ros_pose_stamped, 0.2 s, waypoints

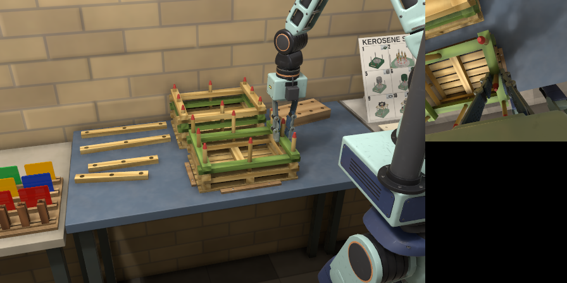R 381 187 102, 0 1 -100, 0 -100 -1, 23. Base. Camera -641 627 726, 84 -19 -51, -22 -97 -1
pose: {position: {x: 0.3811, y: 0.1868, z: 0.1022}, orientation: {x: -1.000, y: 0.000, z: 0.002, w: 0.003}}
gripper: {position: 0.0233}
base: {forward: 0.0000, left: 0.0000, turn_left: 0.000}

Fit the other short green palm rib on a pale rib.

pose: {position: {x: 0.3810, y: 0.1866, z: 0.1021}, orientation: {x: -1.000, y: 0.000, z: 0.002, w: 0.003}}
gripper: {position: 0.0375}
